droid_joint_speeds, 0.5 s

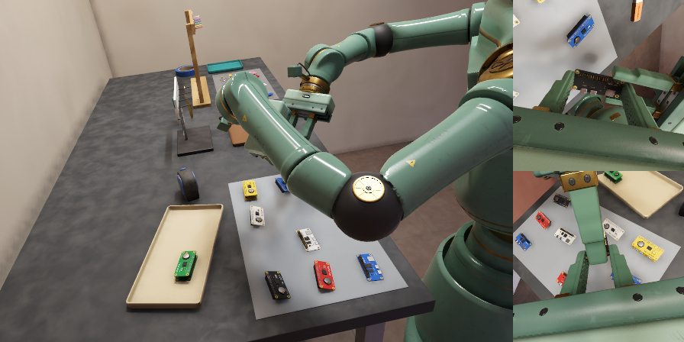R joints 94 3 -85 86 -111 50 -16, 494 214 137, 8 77 -63, 99 -10 1, 29. L joints 71 57 -47 98 145 -112 68, 498 243 133, -11 -59 -80, -8 -80 60, 64. Torso joints 228. Camera 197 895 537, 43 -73 -53, -89 -45 -9

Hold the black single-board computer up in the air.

[0.00, 0.00, 0.00, 0.00, 0.00, 0.00, 0.00, 0.83, 0.04, 0.02, -0.01, -0.02, 0.05, -0.04, 0.01, 0.28, 0.000]
